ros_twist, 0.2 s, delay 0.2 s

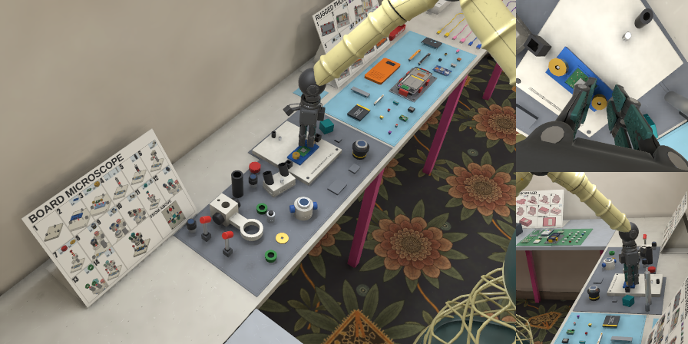R 756 -456 55, 0 1 -100, -1 -100 -1, 30. Camera 677 793 1204, 13 -67 -73, -98 -20 0

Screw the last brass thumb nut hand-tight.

twist: {linear: {x: -0.022, y: 0.021, z: 0.000}, angular: {x: -0.01, y: 0.00, z: 2.21}}
gripper: {position: 0.030}
